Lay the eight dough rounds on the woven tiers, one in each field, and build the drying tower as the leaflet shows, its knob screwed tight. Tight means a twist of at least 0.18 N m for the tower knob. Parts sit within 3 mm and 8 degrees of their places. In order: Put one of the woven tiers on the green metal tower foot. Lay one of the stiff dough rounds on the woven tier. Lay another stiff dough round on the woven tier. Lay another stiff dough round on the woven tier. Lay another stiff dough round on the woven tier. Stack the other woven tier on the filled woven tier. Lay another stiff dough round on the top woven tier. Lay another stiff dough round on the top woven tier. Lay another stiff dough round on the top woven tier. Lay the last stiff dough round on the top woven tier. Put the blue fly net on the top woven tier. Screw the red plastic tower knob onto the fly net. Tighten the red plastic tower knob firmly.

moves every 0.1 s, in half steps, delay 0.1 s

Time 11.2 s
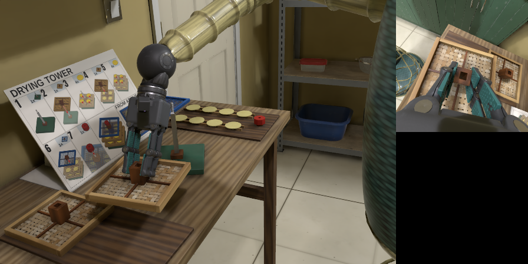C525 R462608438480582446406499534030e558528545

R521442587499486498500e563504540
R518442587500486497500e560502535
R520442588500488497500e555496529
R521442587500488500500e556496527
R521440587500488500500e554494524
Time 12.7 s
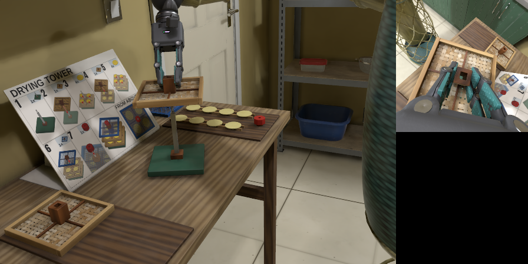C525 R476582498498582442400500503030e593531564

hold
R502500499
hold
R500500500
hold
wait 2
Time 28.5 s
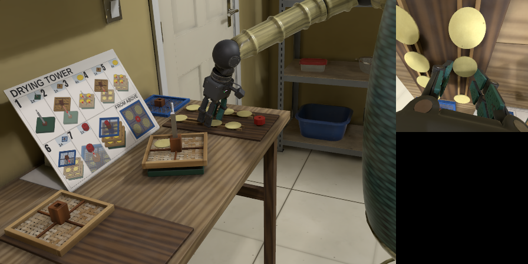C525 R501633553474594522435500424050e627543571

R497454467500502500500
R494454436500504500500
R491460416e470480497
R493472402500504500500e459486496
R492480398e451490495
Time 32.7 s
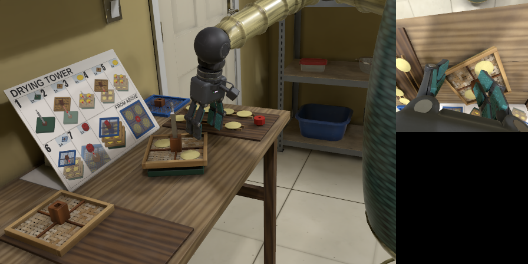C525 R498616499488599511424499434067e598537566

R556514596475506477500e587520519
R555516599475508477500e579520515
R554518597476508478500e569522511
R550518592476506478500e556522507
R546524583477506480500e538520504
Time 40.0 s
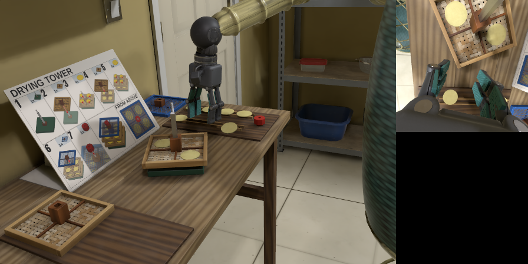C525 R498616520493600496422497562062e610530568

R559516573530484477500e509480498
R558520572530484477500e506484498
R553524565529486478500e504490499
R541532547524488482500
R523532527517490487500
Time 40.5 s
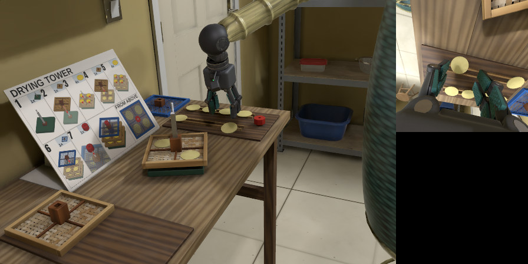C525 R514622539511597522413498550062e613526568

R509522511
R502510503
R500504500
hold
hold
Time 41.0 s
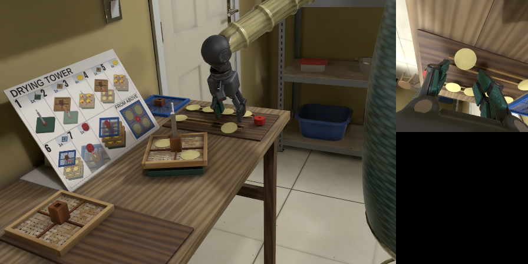C525 R517627543515594530411500546062e611526567

hold
R502500499
hold
hold
hold
R502512499502500499500
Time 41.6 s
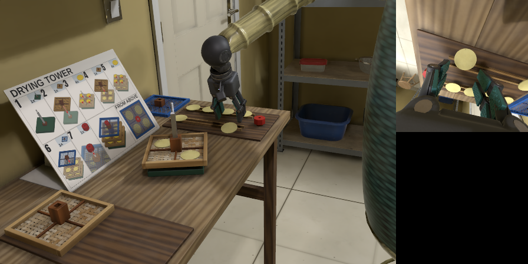C525 R517627543515594530411500546062e611526567

R502524499
R500528500
R500522500e493514500
R500514500e496514501
R499506498e498510501
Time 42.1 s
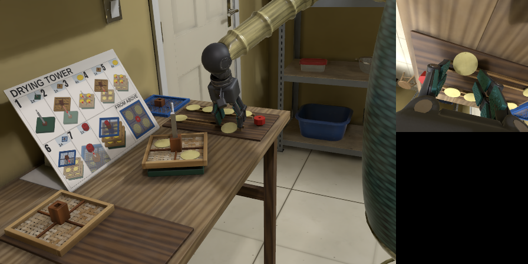C525 R517632543516594530411500546062e609528567

R499502498
R502502499
hold
R502500499500500500487
hold
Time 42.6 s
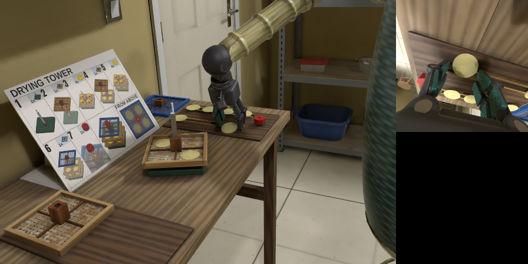C525 R517633543515594531411500546062e609529568

hold
hold
hold
hold
hold
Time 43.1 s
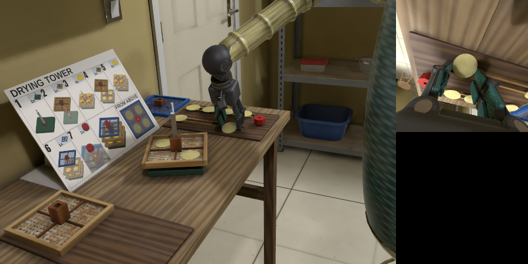C525 R517633543516594530411500546050e609529568

hold
R497488500
R499478498
R499472498
R500476500
R500484500
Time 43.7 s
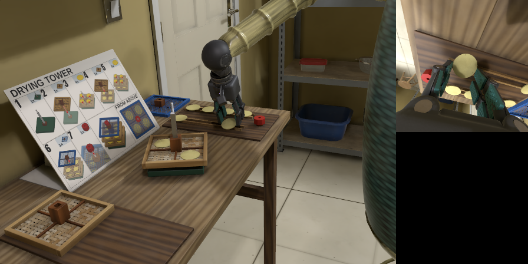C525 R517629543515594531411500546050e610527567

R500492500
hold
hold
hold
R499482498e504494499
R498460497e509486498
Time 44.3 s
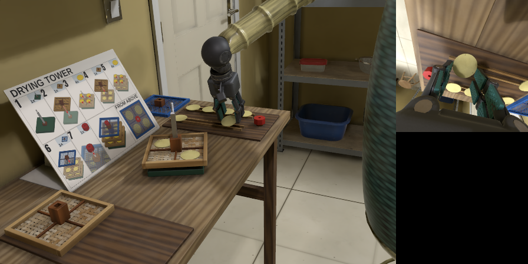C525 R517627543515594531411500546050e611525567

R491434489500504500500e504472495
R482418476502506499500e490462490
R463420458502508499500e462460484
R448430442500510500500e440464478
R438442432500510500500e427468473
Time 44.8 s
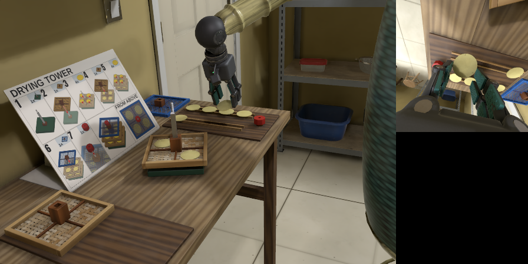C525 R513611538517594530413499549050e608518565

R435452429500508500500e421472470
R436456426499508498500e419474466
R433456425500508500500e419476464
R433458425500508500500e420478461
R433458425500510500500e422478457
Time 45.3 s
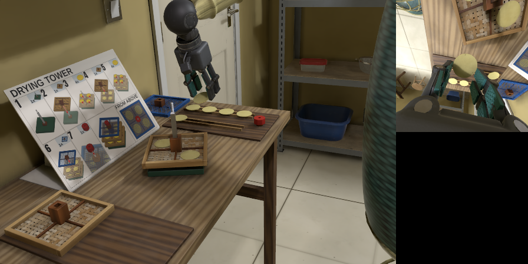C525 R496597519519594529417500556050e587510557

R436458426498510501500e425480454
R434458424498508501500e425482452
R432462424500508500500e424482447
R433478425500508500500e423492446
R444520437500508500500e432514457
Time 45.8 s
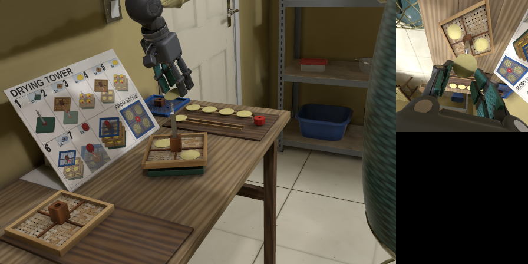C525 R478586499522594527422500563050e566505544

R458562452500508500500e438534469
R478592474498508501500e456548486
R493604490500510503500e474552499
R503606498500508503500e481558505
R504600499501508502500e484556505
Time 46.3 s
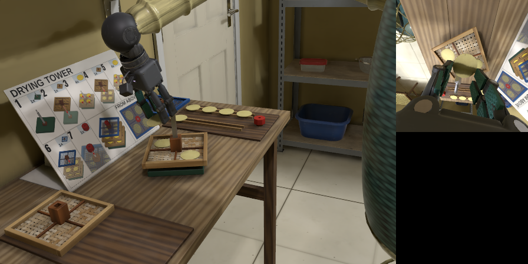C525 R469602488524594525428500569050e552514536

R503580500500506500500e488546504
R500556500498504501500e491530502
R500532500e496516501
R500514500e498508501
hold
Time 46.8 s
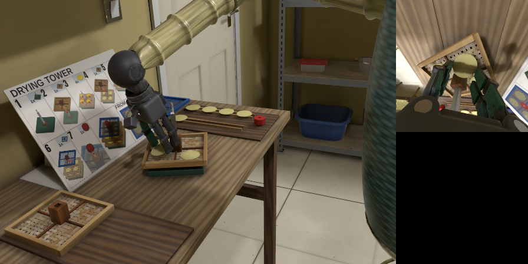C525 R469621488525594523431500573050e548524537

hold
hold
hold
R500510500
R500520503
R500522503
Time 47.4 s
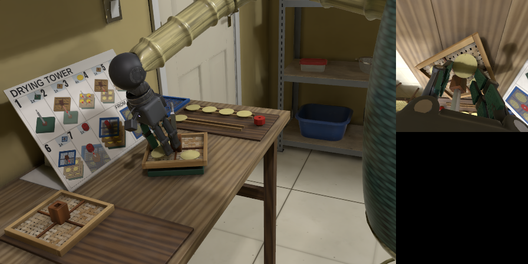C525 R469623488525594523431500573050e548525537

R500518500500500500507
R502510499
hold
hold
hold
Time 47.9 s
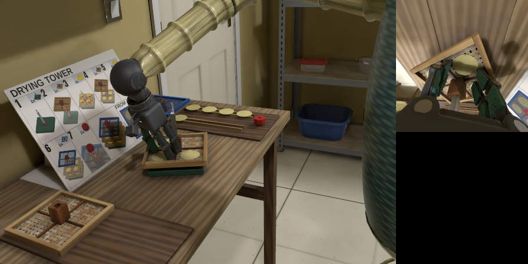C525 R469626489525594523431500573057e548526537

hold
R499482498e504496502
R496462501e506484501
R484436505e504470495
R466422508502500499510e495468486
R437434516e477480473
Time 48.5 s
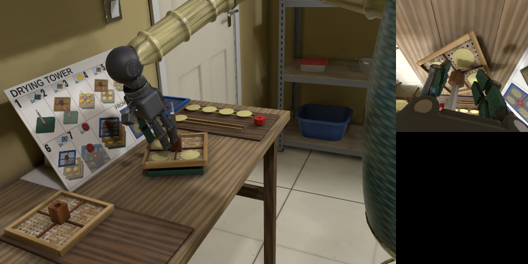C525 R467616490525594523431500573057e549523537

R416460529e462496464
R418484550500504503500e471510475
R439496569498506507500e493516498
R492506584495512514500e538512539
R538512589495518519500e578504572
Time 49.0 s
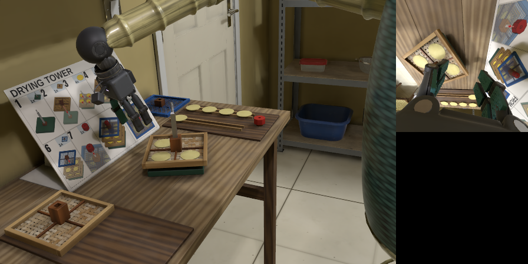C525 R449609502523595521434500575067e543522531

R568514589493522523500e605500588
R572514581491522522500e613506585
R572514578491522522500e615510578
R574516580491522522500e620512572
R576516583491522522500e625514565
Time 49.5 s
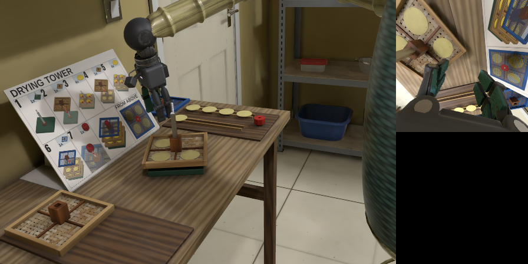C525 R466612524507599511451494587067e569524551

R578516582490522520500e624520556
R575514578492522519500e626524550
R574514577492522519500e624522541
R574514577492522519500e627524534
R577516577492522519500e626528527
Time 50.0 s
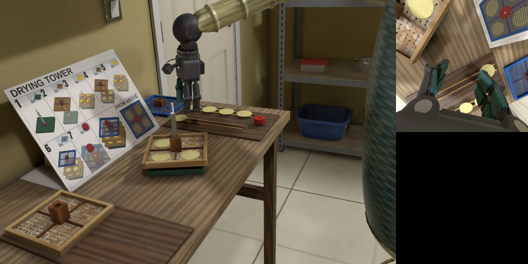C525 R486616546490599504471493595067e603529566

R577516577493520520500e626528520
R576518576493520520500e625528512
R573520572492522519500e616534507
R567526567492520519500
R549530551494516515500
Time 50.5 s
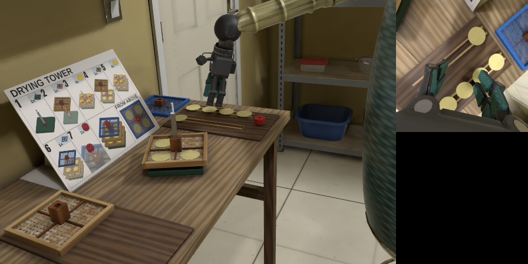C525 R506621566472596500492497600067e636537571

R530534530496510511500
R513522513
R504510505
R499502498500502500500
hold
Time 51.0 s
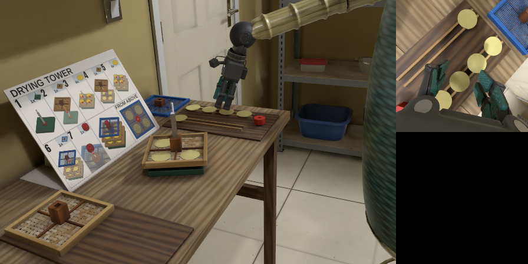C525 R512627573466594500498500600067e647541570

hold
hold
R498512501
R497524502
R497530502
R498522501
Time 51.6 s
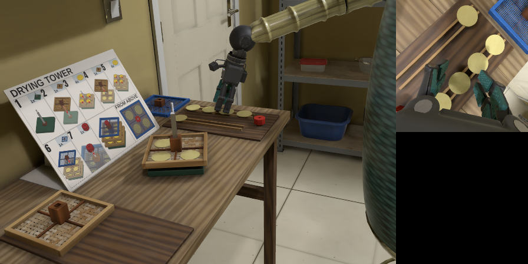C525 R511631573466594500499500600067e646542571

R500512500
Re500508500
hold
R500498497500498500483
hold
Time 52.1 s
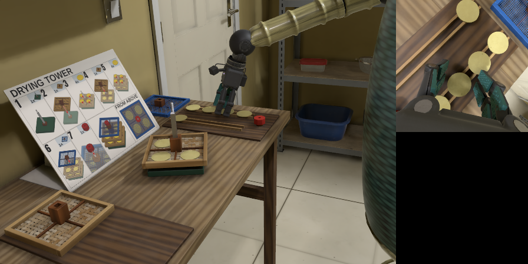C525 R511633573466594500499500600067e646543571

hold
hold
R499500498500500500497
hold
hold
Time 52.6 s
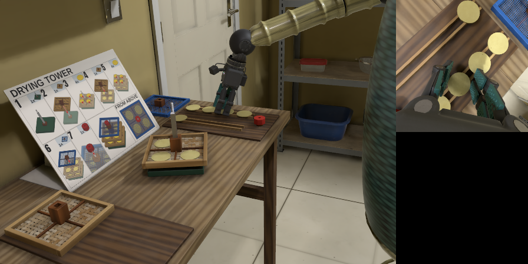C525 R511633573466594499498500600049e646543571

hold
hold
R500500500
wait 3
R499482498
R498464494
R487456470502490499500
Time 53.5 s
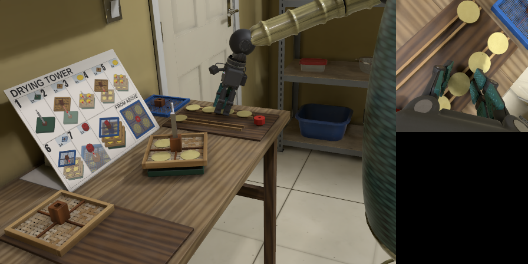C525 R511632573466594499498500600048e646543571

R477460440502480499500e486488501
R465468418500474500500e471490502
R463482410500474500500e464492502
R462486408500474500500e454494502
R461488406500472500500e450494500
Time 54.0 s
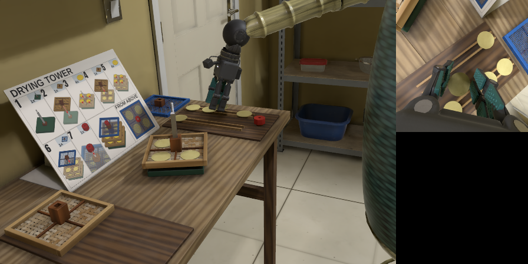C525 R505623557466594494481499598048e641539571

R461488406500472500500e447494500
R463490405499472498500
R464488407497474500500
R463490405498472501500e435494494
R463488405500472500500e438500495
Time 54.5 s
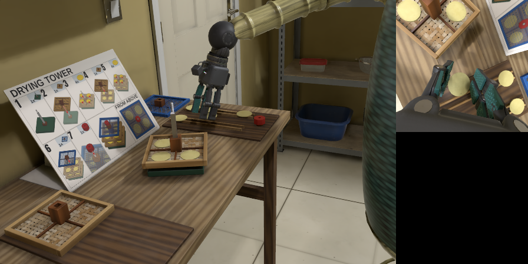C525 R495620532469594486457500590048e626537571

R464490407500474500500
R466494410500474500500
R467500417500476500500e433500488
R475512438498480501500
R486522463498486501500
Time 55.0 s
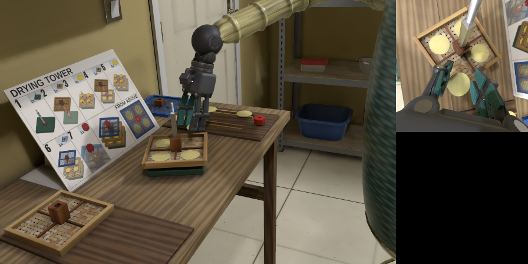C525 R486618508474594480436499577048e608536568

R495520484
R498510494500498500500
hold
hold
hold
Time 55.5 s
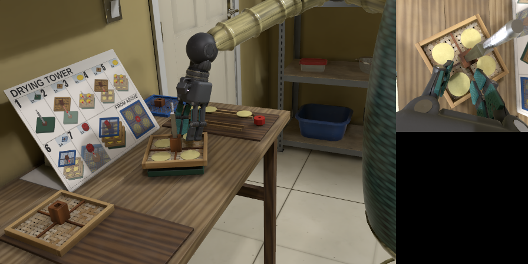C525 R484622503475594477431499573048e603537567

hold
hold
R499508498
R499514498
R497518500
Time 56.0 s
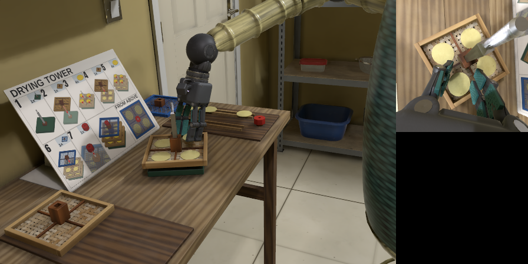C525 R484623503475594477432499573048e603538567

R497516500500500500508
hold
R502502499
hold
hold
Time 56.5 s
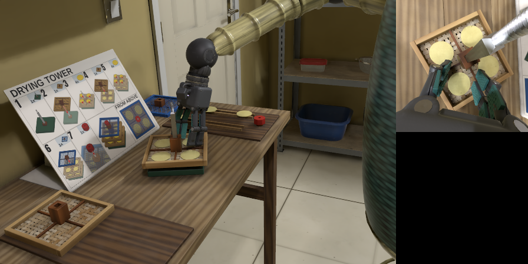C525 R484626503475594477432499573056e602539567

R500500500
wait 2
R500482500e506498501
R500462500e508490501
R499432498498498501500e514480502
R498408497495494504500
R499398498494492502500
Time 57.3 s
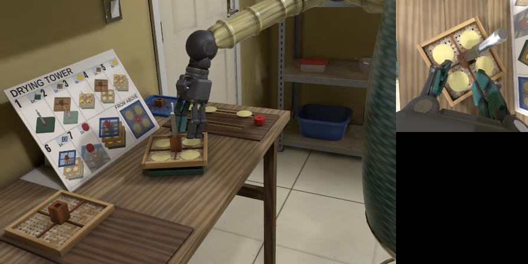C525 R484618503474594477431499573056e604537567

R495394496494492502500e513464497
R481400482495492504500e495470494
R463414465495492504500e471474489
R443450445495492504500e438484482
R427490430495492504500e417500478
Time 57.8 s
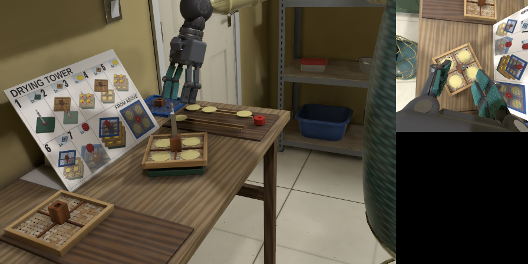C525 R480592499473592471426500567056e604527566

R422516424495492504500e409510474
R423528426494494505500e410520471
R426530426494494505500e414528470
R423530426494492505500e413528466
R423530426494492505500e415526462
